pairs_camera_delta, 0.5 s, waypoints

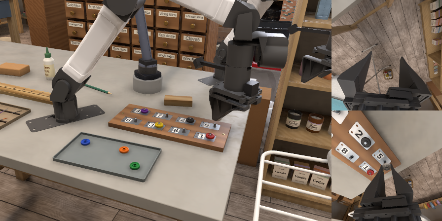R 132 11 749, 0 89 46, 72 -32 61, 21. L 415 -97 829, -3 87 49, 85 -23 47, 75. Camera 388, 4 -89 -45

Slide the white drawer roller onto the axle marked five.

R: position x=+0 y=+2 z=+1 grip=-5 | L: position x=+0 y=+0 z=+0
